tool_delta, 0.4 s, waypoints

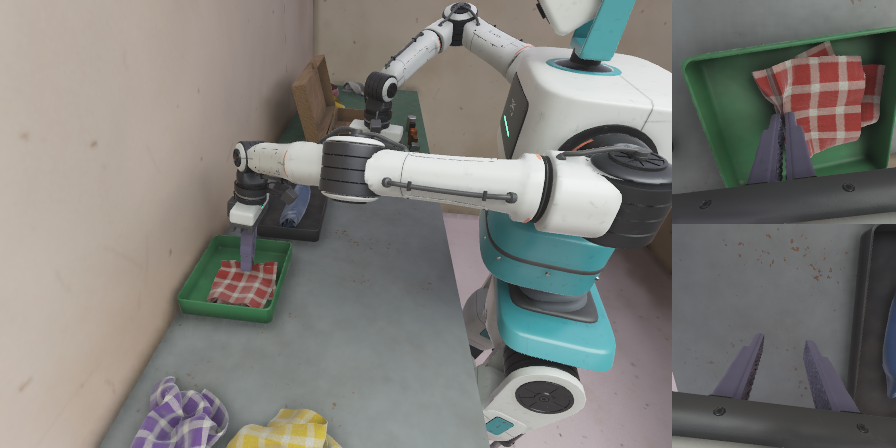R 116 512 906, 0 100 0, -96 0 29, 50. L -179 588 649, -12 99 -12, -10 -13 -99, 5. Base. Camera 624, 2 58 81, 100 -4 0

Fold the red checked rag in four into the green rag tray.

R500500500 L501488505499498501495 B500500500
